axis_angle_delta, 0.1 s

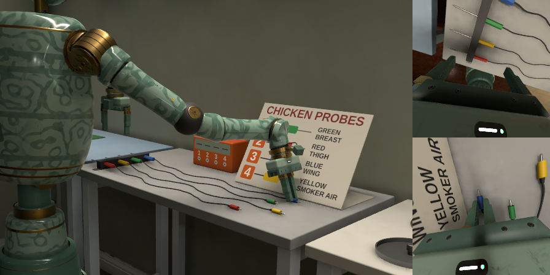R 467 -634 15, -4 -33 -94, -99 13 0, 12. L 404 79 152, 0 1 -100, 0 -100 -1, 110. Base. Camera -872 -1364 461, 77 61 -17, 62 -78 1

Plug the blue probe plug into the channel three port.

right position: 0.0 -0.1 -0.2; rotation: 0.13 -0.98 -0.13 0.2; gripper: 0.0
left position: 0.1 -0.1 0.0; rotation: 0.85 0.53 0.02 0.1
